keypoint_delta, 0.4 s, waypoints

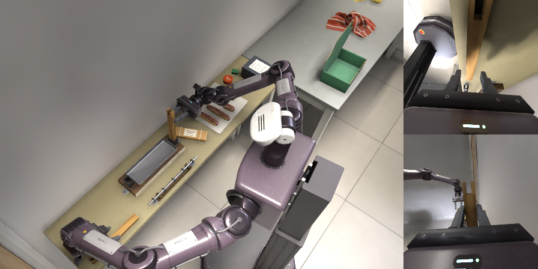R -96 1219 914, -67 -15 -73, -74 0 67, 27. L -319 1372 460, 37 82 44, -77 0 64, 46. Base. Camera 2230, 2 83 56, 100 -2 0

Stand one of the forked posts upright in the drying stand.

R501515500493502505505503494 L500500500500500500500500500 B500500500
